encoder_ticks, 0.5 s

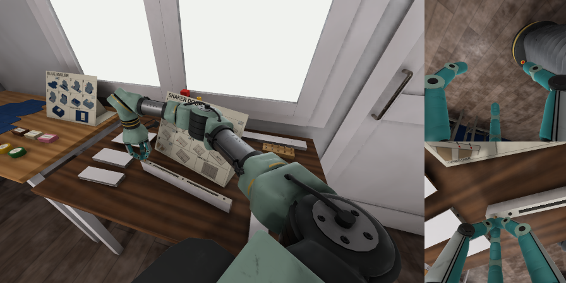R joints 85 22 -77 58 -140 119 22, 635 -189 88, 0 0 -100, -89 46 0, 0, tips 0 -6 147, 5 3 147, -5 3 147. L joints 112 87 -90 121 -130 144 -100, 300 444 197, -7 -2 -100, 16 -99 1, 104, tips 0 60 147, 52 -30 147, -52 -30 146. Torso joints 276. Base. Head -44 38. Camera 85 -57 544, 57 -55 -62, -69 -72 0
3016,2297,1169,2708,455,3402,2299,0,0,-6,147,5,3,147,-5,3,147,3323,3034,1028,3429,564,3684,914,104,0,60,147,52,-30,147,-52,-30,146,276,0,0,2048,1549,2480

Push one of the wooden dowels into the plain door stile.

2992,2291,1170,2692,452,3375,2302,0,0,0,144,-4,-1,142,3,-2,142,3321,3028,1027,3424,565,3682,916,105,0,60,147,52,-30,146,-51,-30,147,276,0,0,2048,1550,2480
